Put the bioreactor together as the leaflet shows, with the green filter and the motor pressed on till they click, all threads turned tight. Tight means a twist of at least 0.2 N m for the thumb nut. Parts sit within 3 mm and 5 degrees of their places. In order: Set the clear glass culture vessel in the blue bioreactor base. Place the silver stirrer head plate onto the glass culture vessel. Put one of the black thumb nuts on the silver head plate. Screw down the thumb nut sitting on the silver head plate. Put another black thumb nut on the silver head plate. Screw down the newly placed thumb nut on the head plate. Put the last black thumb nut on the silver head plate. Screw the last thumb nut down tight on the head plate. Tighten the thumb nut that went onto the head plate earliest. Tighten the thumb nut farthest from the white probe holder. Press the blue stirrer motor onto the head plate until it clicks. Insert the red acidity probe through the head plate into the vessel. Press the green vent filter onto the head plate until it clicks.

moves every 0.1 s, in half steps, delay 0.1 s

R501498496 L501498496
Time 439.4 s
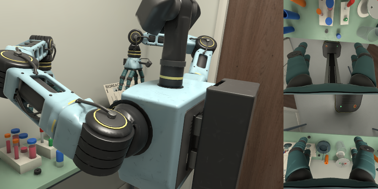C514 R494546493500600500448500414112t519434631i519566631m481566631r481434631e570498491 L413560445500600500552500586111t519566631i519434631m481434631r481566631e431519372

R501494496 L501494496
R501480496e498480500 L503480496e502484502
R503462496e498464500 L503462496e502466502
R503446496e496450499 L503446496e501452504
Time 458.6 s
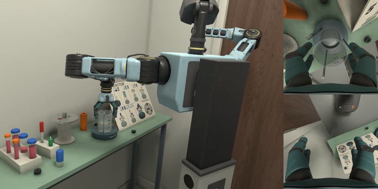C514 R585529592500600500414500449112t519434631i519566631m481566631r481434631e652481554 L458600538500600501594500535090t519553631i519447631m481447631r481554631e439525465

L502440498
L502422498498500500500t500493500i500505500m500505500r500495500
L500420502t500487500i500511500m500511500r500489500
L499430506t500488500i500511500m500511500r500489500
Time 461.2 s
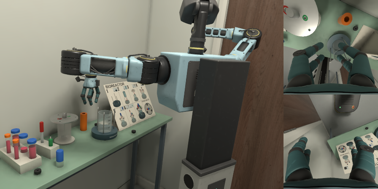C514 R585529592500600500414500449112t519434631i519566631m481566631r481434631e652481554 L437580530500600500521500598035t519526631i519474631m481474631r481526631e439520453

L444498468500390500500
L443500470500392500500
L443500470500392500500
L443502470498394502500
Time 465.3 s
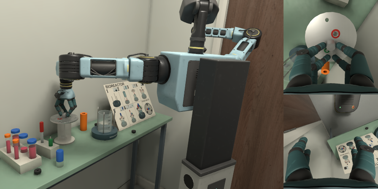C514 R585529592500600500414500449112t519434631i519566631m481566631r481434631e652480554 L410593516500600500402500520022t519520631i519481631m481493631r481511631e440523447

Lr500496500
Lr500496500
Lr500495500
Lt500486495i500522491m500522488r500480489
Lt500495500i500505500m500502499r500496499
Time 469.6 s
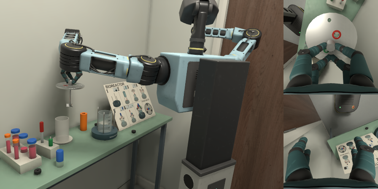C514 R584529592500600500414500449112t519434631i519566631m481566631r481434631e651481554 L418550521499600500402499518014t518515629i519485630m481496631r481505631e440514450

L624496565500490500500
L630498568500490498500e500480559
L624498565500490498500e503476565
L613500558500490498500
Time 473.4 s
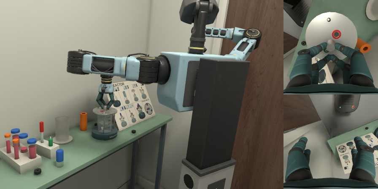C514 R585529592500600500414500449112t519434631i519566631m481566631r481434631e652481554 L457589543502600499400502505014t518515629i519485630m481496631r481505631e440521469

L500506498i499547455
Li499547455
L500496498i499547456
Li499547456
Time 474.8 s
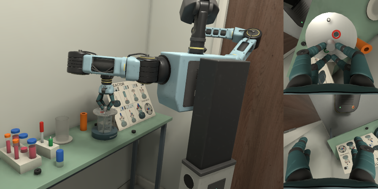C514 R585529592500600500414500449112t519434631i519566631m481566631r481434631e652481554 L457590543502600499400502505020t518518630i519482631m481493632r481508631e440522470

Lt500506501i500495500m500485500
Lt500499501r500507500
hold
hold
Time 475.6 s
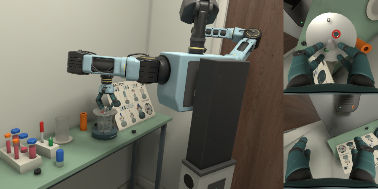C514 R585529592500600500414500449112t519434631i519566631m481566631r481434631e652481554 L457588543502600499400502505034t519525631i519474631m481475631r481525631e440522470

L493452507506502497500r500501500
L479466519515504496500
L465484534521506493500
L442496553523508491500
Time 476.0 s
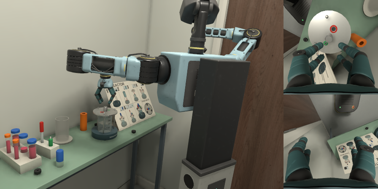C514 R585529592500600500414500449112t519434631i519566631m481566631r481434631e652481554 L455581546504600505400504507035t519526631i519474631m481474631r481525631e439520468

L422500566523508491500
L418500568521508493500
L428500559517506496500
L448498543
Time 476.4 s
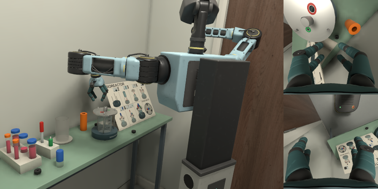C514 R585529592500600500414500449112t519434631i519566631m481566631r481434631e652481554 L442581557511598517401509513035t519526631i519474631m481474631r481526631e440522470

L466498530506500501500
L482502516504500501500
L491506507
L496504501
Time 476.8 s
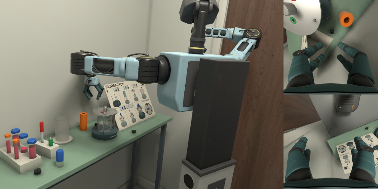C514 R585529592500600500414500449112t519434631i519566631m481566631r481434631e652481554 L436581563512597521401509514035t519526631i519474631m481474631r481526631e441523475

hold
hold
hold
L502514502500498500500
L503532504500496500500
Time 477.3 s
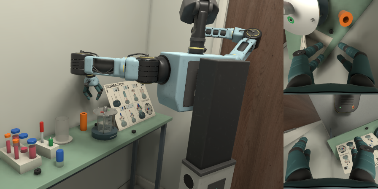C514 R585529592500600500414500449112t519434631i519566631m481566631r481434631e652481554 L435582563511597521401508514035t519526631i519474631m481474631r481526631e441523476

L505550507500496500500
L507560509500496500500
L507564511502496500500
L508566513e509520525
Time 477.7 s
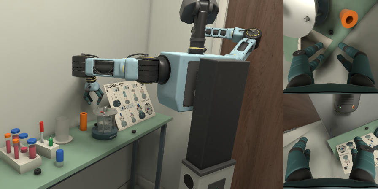C514 R585529592500600500414500449112t519434631i519566631m481566631r481434631e652481554 L436591565511597521401509512035t519526631i519474631m481474631r481526631e442526478

L508566513
L509566511
L509566511
L509566511
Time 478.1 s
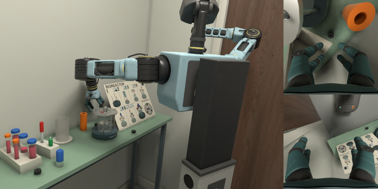C514 R585529592500600500414500449112t519434631i519566631m481566631r481434631e652480554 L437604568511597522401509511035t519526631i519474631m481474631r481526631e443530482

L509566511
L508566513
L508564513
L507560511500498502500
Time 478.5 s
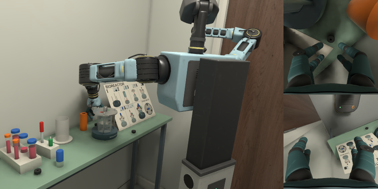C514 R585529592500600500414500449112t519434631i519566631m481566631r481434631e652480554 L439616571511597522401509511035t519526631i519474631m481474631r481526631e446536487

L507550509
L505538505
L504522503
L502514500
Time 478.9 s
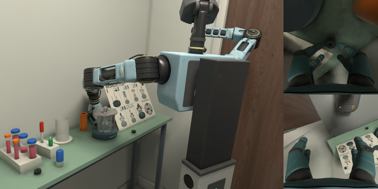C514 R585529592500600500414500449112t519434631i519566631m481566631r481434631e652480554 L440625572510597521401508510035t519526631i519474631m481474631r481526631e450541492

hold
hold
hold
Lt500495501i500504501m500506500r500495500
Lt500495501
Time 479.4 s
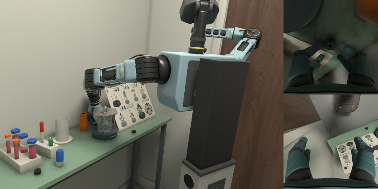C514 R585529592500600500414500449112t519434631i519566631m481566631r481434631e652480554 L440626573510597521401508510035t519526631i519474631m481475631r481525631e451542492

Lt500495500i500504501m500506500r500495500
Lt500495500i500505500r500496500
Lt500490497i500513496m500513496r500487496
L502500498t500482493i500527489m500527488r500474489
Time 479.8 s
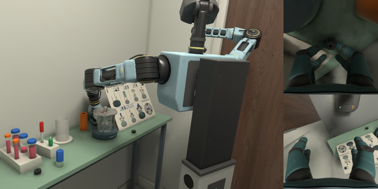C514 R585529592500600500414500449112t519434631i519566631m481566631r481434631e652480554 L440626573510597521401508510023t519519631i519480631m481481631r481519631e451542492

Lt500488495i500518493m500517493r500484493
Lt500492498i500513496m500503499r500497499
Lt500495499i500509497m500497502r500503502
Lt500497499i500507498m500495502r500505502
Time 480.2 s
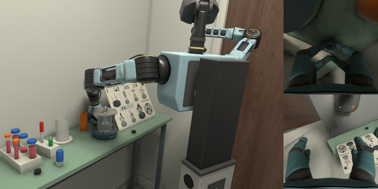C514 R585529592500600500414500449112t519434631i519566631m481566631r481434631e652480554 L440626573510597522401508510020t519518631i519481631m481494627r481507627e451542492

Lt500497499i500505498m500494502r500506502
Lt500498500i500504499m500494502r500506502
L501492496i500502499m500495501r500505501
L499478494t500499500m500496501r500504501
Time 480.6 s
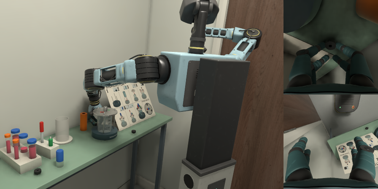C514 R585529592500600500414500449112t519434631i519566631m481566631r481434631e652480554 L440626573510597522401508510022t519519631i519480631m481488630r481513629e451542492

L496456487i500502499m500497501r500503501
L492432483
L491412479t500497499i500504499m500501500r500499500
L491400477t500496499i500506499m500503499r500497499
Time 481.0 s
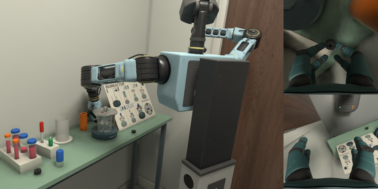C514 R585529592500600500414500449112t519434631i519566631m481566631r481434631e652480554 L439618571510597522401508510023t519519631i519480631m481485630r481517630e448538489

L489394474
L489392474t500495499i500507498m500503499r500497499
L489394476t500496499i500506499m500501500r500499500
L491398477500496498500t500497499i500505499m500499500r500501500
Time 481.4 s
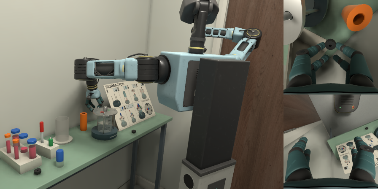C514 R585529592500600500414500449112t519434631i519566631m481566631r481434631e652480554 L437599567510597522401508510021t519518631i519480631m481488629r481514629e443530481

L495410475500482498500t500498499i500504499m500498501r500502501
L499424474498462498500i500503499
Re498500502 L507442467498446498500m500498501r500502501e491468462
L514456459500438500500
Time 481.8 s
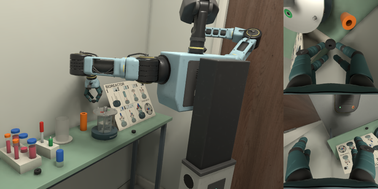C514 R585529592500600500414500449112t519434631i519566631m481566631r481434631e652480554 L436583562507597523400508495022t519518631i519480631m481486630r481515630e441524474

L521472450500434500500t500499500i500503499
L527488447500432498500m500499500r500501500
L527504449500438498500
L524516457498448498500
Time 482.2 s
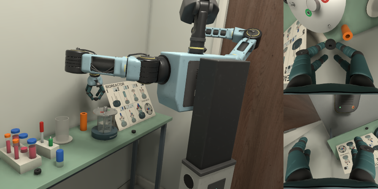C514 R585529592500600500414500449112t519434631i519566631m481566631r481434631e652481554 L439579554497597525411508455022t519519631i519480631m481485631r481516631e439520465

L518522470498464498500
L510526483498480500500
L505524493t500498499
L503518496500498500500
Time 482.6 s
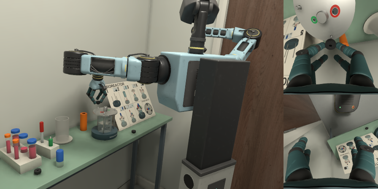C514 R585529592500600500414500449112t519434631i519566631m481566631r481434631e652481554 L442583549492597523422508438022t519519631i519480631m481485631r481517631e439521461

L502510498t500497499i500504499m500501500r500499500
Lt500495499i500507498m500504499r500496499
Lt500494498i500510497m500506498r500494498
Li500509497
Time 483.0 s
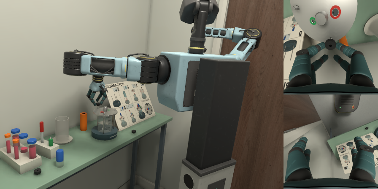C514 R585529592500600500414500449112t519434631i519566631m481566631r481434631e652481554 L442585549492597523423508437021t519518631i519480631m481487630r481515630e439521461

Lt500496499i500506498m500501499r500499499
Lt500498500i500505499m500498501r500502501
L500502498i500504499m500496501r500504501
L502510498i500503499
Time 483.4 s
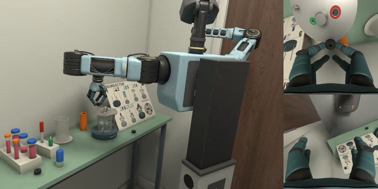C514 R585529592500600500414500449112t519434631i519566631m481566631r481434631e652481554 L442585549492597523422509437022t519518631i519480631m481489629r481513629e439521461

L502518498t500498499m500497501r500503501
L502520500
L500516500i500503500
Li500504499m500501500r500499500
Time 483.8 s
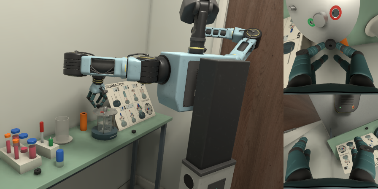C514 R585529592500600500414500449112t519434631i519566631m481566631r481434631e652481554 L442588549492597523422508437022t519518631i519480631m481486630r481516630e439522461

L502502498t500496499i500507498m500503499r500497499
Lr500496499
Lt500496499r500498499
Li500505499
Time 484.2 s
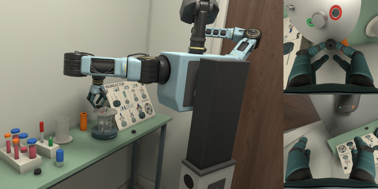C514 R585529592500600500414500449112t519434631i519566631m481566631r481434631e652481554 L442589549492597523422508437021t518518631i519481631m481488630r481513630e439523461

Lt500498499i500503499
Lt500501500i500499500m500499500r500501500
Lt500502500i500498500m500497500r500503500
Lt500504500i500496500m500495500r500505500
Lt500505500i500495500m500494501r500506501
Lt500503500i500498500m500493501r500506501
Lm500494501r500506501
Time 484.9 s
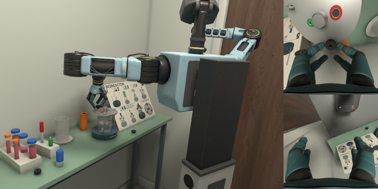C514 R585529592500600500414500449112t519434631i519566631m481566631r481434631e652481554 L442589549492597523422508437029t518522631i519477631m481484630r481517629e439523461

Lm500495501
Lm500496501r500503501
Lr500502501
hold
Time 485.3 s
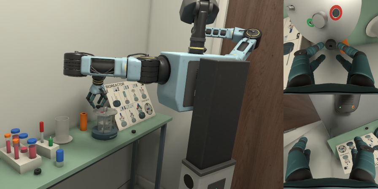C514 R585529592500600500414500449112t519434631i519566631m481566631r481434631e652481554 L442589549492597523422509437031t518524631i519476631m481477631r481523631e439523461

Lm500499500
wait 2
L507500493486500496500
L512504485475502491500t500496500i500505500m500505500r500495500
L517506482465502489500
L516508484465502489500t500496500i500505500m500505500r500495500
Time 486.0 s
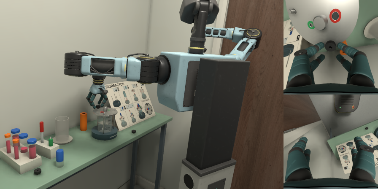C514 R585529592500600500414500449112t519434631i519566631m481566631r481434631e652481554 L443589548495599516422506437029t518523631i519477631m481477631r481523631e439522464

L513506490477500493500t500496500i500505500m500505500r500495500
L507502493488500496500t500496500i500504500m500504500r500496500
Lt500497499i500506498m500506498r500494498
Lt500487495i500520491m500521491r500479491
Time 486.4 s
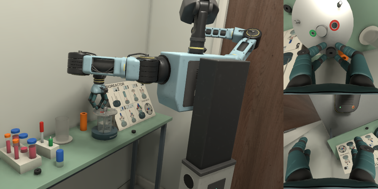C514 R585529592500600500414500449112t519434631i519566631m481566631r481434631e652481554 L445591546500600500422500437018t518517631i519483631m481483631r481517631e440523470

Lt500496500i500504500m500504500r500495500
Lt500499502i500500502m500500502r500500502
Lt500501503i500497504m500499503r500501503
Lt500498501i500501502m500502501r500498501
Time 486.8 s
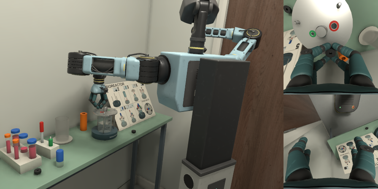C514 R585529592500600500414500449112t519434631i519566631m481566631r481434631e652481554 L445590546500600500422500437003t518511630i519492629m481491630r481508630e440522470

Lt500495500i500503501m500504501r500496501
Lt500495500i500505500m500504500r500496500
Lt500495500m500504500
Lt500486493i500521488m500522488r500478488
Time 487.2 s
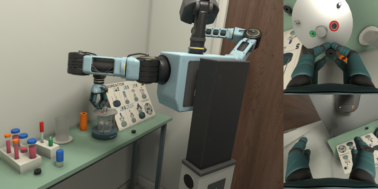C514 R585529592500600500414500449112t519434631i519566631m481566631r481434631e652481554 L445590546500600500422500437000t518508631i519492631m481493632r481507632e440522470

Lt500473482i500539469m500539469r500461469
L500500498500508500500t500466471i500547450m500547450r500453450
L500498498500546500500t500468474i500544453m500544452r500456452e498494502
L502498498500590500500t500469474
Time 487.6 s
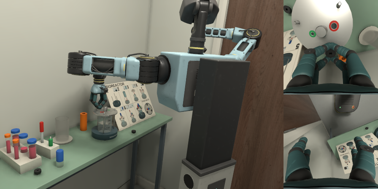C514 R585529592500600500414500449112t519434631i519566631m481566631r481434631e652481554 L445591546500600500421500438000t519503629i519497630m481497630r481503630e440523470

L502498498500620500500
L502498498500630500500i500545452
L500498498500632500500
L500498498500632500500e498496502
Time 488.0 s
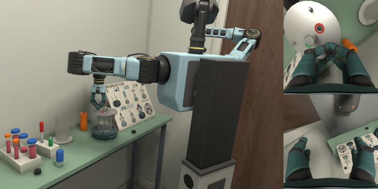C514 R585529592500600500414500449112t519434631i519566631m481566631r481434631e652481554 L445591546500600500400500498000t519502629i519496631m481496630r481503630e440522470

L502498498500632500500
L503498496502632500500i500546451m500544452
L501500496502632500500
L500500498500634500500t499471476
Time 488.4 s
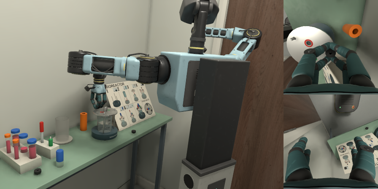C514 R585529592500600500414500449112t519434631i519566631m481566631r481434631e652481554 L445591546500600500431500573000t519501628i519496631m481496630r481503630e440522470

L500498498500634500500t499473478i500546450
L501498496500632500500e499496504
L501498496502632500500
L501500496502632500500r500455451
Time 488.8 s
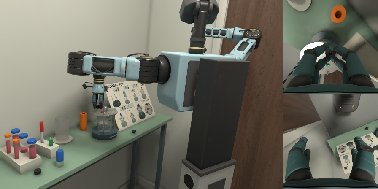C514 R585529592500600500414500449112t519434631i519566631m481566631r481434631e652481554 L445591546500600500508500600000t519500627i519494632m481496631r481504631e440522470

L501500496500632500500
L500498498500632500500i500547449
L500498498500634500500
L500498498502634500500e500496502
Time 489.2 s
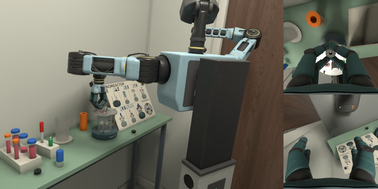C514 R585529592500600500414500449112t519434631i519566631m481566631r481434631e652480554 L446591546500600500579500561000t519500627i519494632m481496631r481504631e440522470

L500500498502632500500
L500500498500632500500
L500500498500632500500
L500498498500634500500
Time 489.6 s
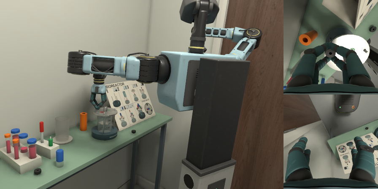C514 R585529592500600500414500449112t519434631i519566631m481566631r481434631e652480555 L446591546500600500598500483000t519500627i519493632m481496631r481504631e440522470

L500498498500632500500
L500498498500632500500i500547449m500545452r500455451e499496504
L500498498500632500500t499481487i500540465m500537468r500462467
L500498498500626500500t499498498i500517488m500514490r500486490
